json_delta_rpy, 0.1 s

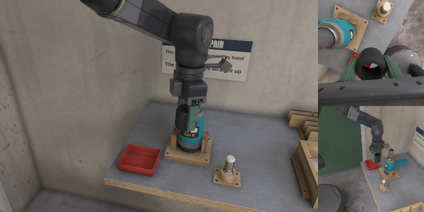R 449 -466 188, 0 0 -100, -99 -15 0, 57. Camera -99 -324 539, 87 -11 -49, -12 -99 1

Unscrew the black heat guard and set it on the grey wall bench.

{"arm": {"position": {"x": -6.2, "y": 2.3, "z": -21.5}, "rotation": {"roll": 0.1, "pitch": 0.0, "yaw": -1.1}, "grip": 0.42}}
